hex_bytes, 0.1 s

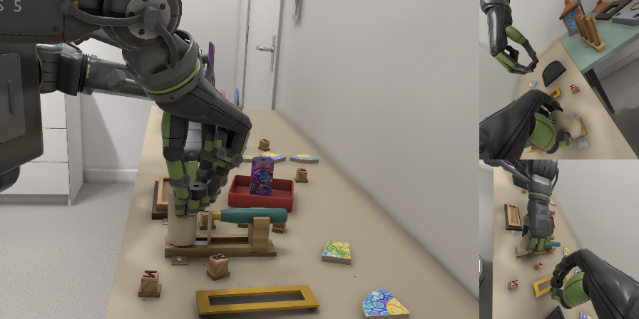R -38 192 496, 0 100 1, 61 0 79, 19, tips 15 29 124, 23 62 125, 6 63 125, -10 43 56, -22 42 51. L -71 274 645, 2 100 -1, -27 1 96, 40, tips 16 -19 124, 21 -74 126, 4 -74 126, -12 -66 122, -28 -68 109. Base. Camera 358, 2 30 95, 100 -6 0

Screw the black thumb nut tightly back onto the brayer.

81F8208017FE80773FF6A8008008008008008008008008008008008008008008007FC7FE7A58008008004D07FA8468007FF7BD7FF8017C37FF800792800800797800800800800
